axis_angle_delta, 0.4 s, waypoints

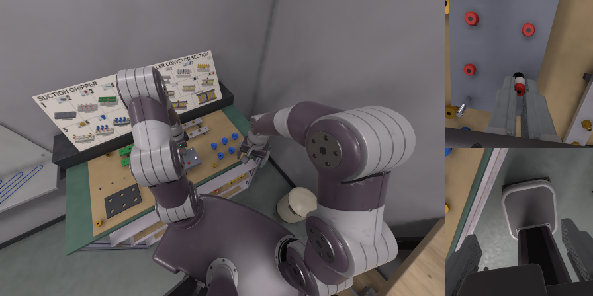R 348 36 1062, 0 0 -100, 0 -100 0, 94. L 321 385 968, -1 -1 -100, 61 79 -1, 12. Base. Camera 7 29 1631, 51 21 -83, 38 -92 0

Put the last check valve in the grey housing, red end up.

right position: 0.0 0.0 0.0; rotation: 0.70 -0.70 0.15 0.1
left position: 0.0 0.0 -1.7; gripper: 0.0
base: 0.0 0.0 0.0
